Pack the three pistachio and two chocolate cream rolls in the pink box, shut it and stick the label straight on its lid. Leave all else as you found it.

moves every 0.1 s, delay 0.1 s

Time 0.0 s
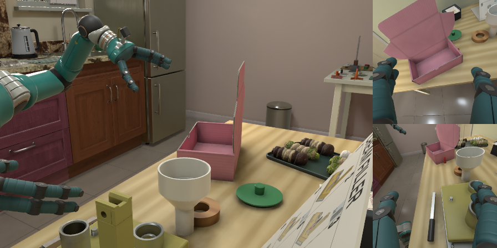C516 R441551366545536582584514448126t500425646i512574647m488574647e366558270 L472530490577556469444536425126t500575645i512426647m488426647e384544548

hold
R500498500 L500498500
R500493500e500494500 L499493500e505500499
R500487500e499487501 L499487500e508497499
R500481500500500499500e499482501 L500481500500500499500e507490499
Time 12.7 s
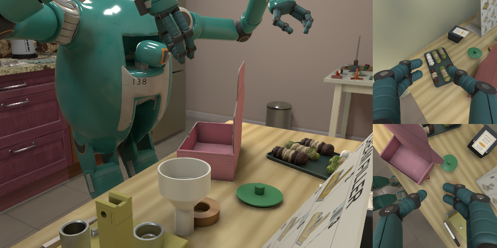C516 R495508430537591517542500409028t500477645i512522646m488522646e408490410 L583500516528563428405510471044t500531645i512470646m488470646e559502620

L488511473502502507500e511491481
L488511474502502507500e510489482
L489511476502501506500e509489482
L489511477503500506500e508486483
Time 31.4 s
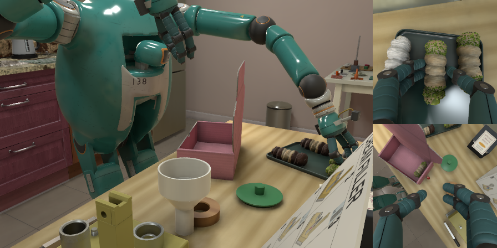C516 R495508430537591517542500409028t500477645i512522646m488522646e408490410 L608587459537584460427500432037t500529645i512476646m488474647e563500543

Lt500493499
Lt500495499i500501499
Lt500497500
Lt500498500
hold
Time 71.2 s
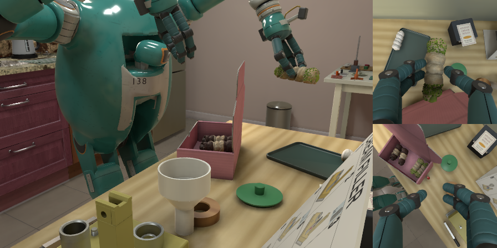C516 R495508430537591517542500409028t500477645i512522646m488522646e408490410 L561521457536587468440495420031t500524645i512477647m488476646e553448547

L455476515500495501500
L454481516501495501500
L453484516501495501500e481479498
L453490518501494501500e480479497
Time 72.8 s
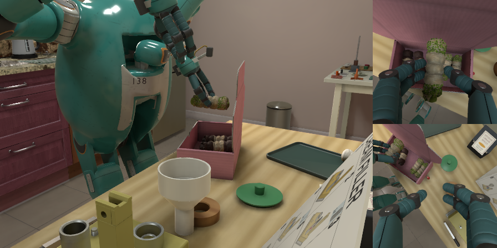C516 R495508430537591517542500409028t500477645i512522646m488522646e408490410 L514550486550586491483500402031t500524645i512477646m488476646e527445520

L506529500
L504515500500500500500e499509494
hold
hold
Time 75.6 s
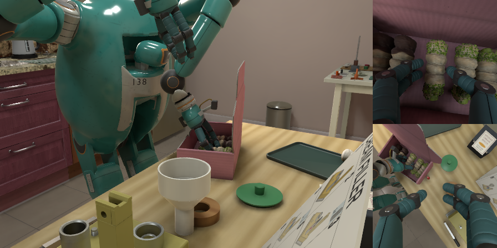C516 R495508430537591517542500409028t500477645i512522646m488522646e408490410 L518585485551586493485500401041t500529645i512472647m488470646e526473507

L499488500t500499500
L497475501t500500501i500499500m500501500
L495465501
L494459502
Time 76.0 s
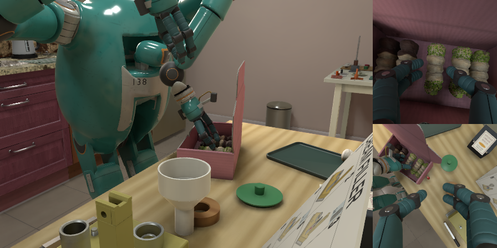C516 R495508430537591517542500409028t500477645i512522646m488522646e408490410 L517578485551586492485500401041t500529645i512472647m488470646e527468508

L494457502i500499500e498463515
L493459501t500496500i500504500m500503500
L491467501i500505500m500504500
L492478503t500495500i500505500
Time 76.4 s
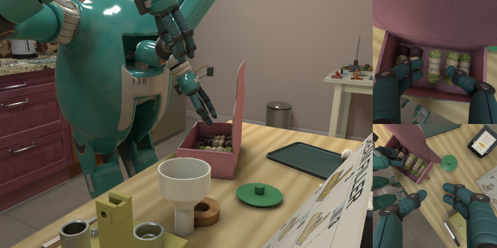C516 R495508430537591517542500409028t500477645i512522646m488522646e408490410 L513558486551586492485500401036t500527645i512474647m488473646e526451516

L495489501t500496500i500504500m500504501
L498497500m500504500
L500500500t500498500i500503500m500501500
Li500501500m500502500
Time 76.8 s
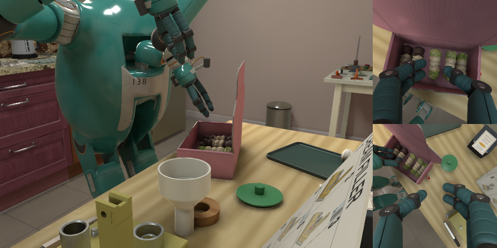C516 R495508430537591517542500409028t500477645i512522646m488522646e408490410 L512555486551586493485500401028t500523645i512479647m488477646e525449517

hold
B498497505
B495492513
B491485523
B487480532
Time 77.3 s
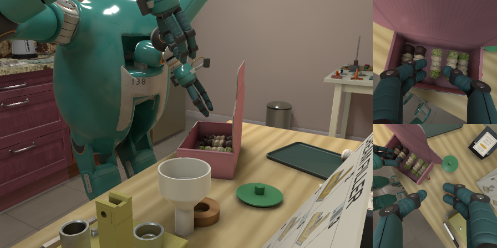C516 R496508431536591519546500411028t500477645i512522646m488522646e410490408 L511555488551586495489500401027t500523645i512479647m488478646e522449519

B484475539
B482471546
B481468551
B480465554
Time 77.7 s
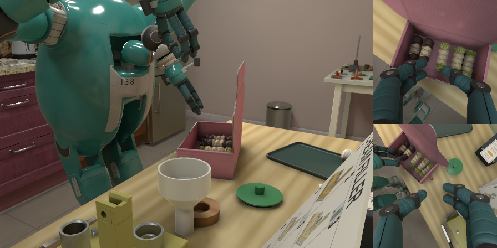C516 R496508435534591523556500417028t500477645i512522646m488522646e413490403 L504555493551586500501500400027t500523645i512479647m488478646e514449524

B479464556
B478464556
B479465555
B480467553
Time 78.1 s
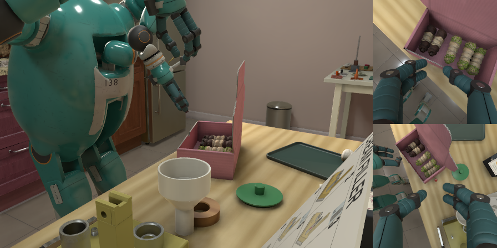C516 R496508440529591528569500428028t500477645i512522646m488522646e419490394 L494555498551586509518500402027t500523645i512479647m488478646e499449530

B482470549
B484473542
B487478535
B490483526
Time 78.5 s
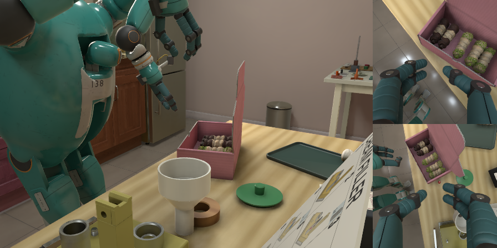C516 R496508444525591532579500438028t500477645i512522646m488522646e427490387 L485555501549586517532500405027t500523645i512479647m488478646e484449534

B493489517
B496495509
hold
hold
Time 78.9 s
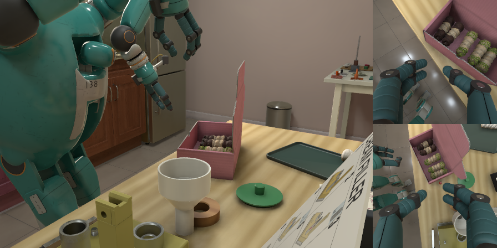C516 R495508445524591533581500442028t500477645i512522646m488522646e430490385 L482555502548586519536500407027t500523645i512479647m488478646e479449535

hold
hold
hold
hold
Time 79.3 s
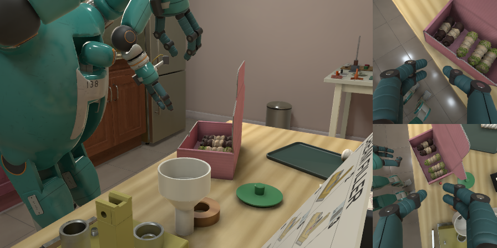C516 R495508445524591533581500442028t500477645i512522646m488522646e430490385 L482555502548586519536500407027t500523645i512479647m488478646e479449535

hold
R504511499 L509492505500502501500
R507522497 L518483509500505501500
R509529496 L523477509500510502500
R510530496 L524473506501515504500
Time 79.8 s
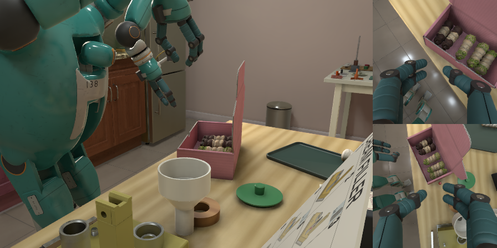C516 R497513444523591533581500442028t500477645i512522646m488522646e429492385 L486552504548586517533501405027t500523645i512479647m488478646e480446541

R509526497 L523471503501517505500
R506518498 L522472502501517505500
R503509498 L521474503501518504500
L519477504500519503500e498493537
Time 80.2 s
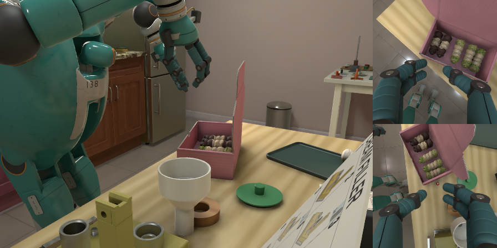C516 R501524443523591533581500442028t500477645i512522646m488522646e429498385 L496540506544589507509503400027t500523645i512479647m488478646e481440559

R500500500 L517480506500519503500e497495535
L516482507500518502500
L515485508500518502500
L515485508500519502500
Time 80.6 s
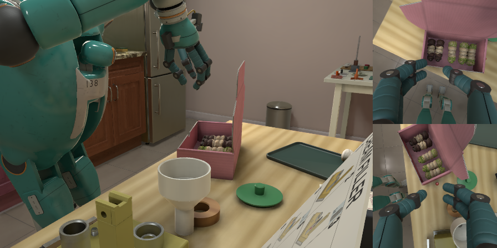C516 R501525443524591533581500442028t500477645i512522646m488522646e429498385 L504530508540591494481503402027t500523645i512479647m488478646e480438575

L514487509500519502500
L512489510499518501500
L511490510499518501500
L512491510500519501500
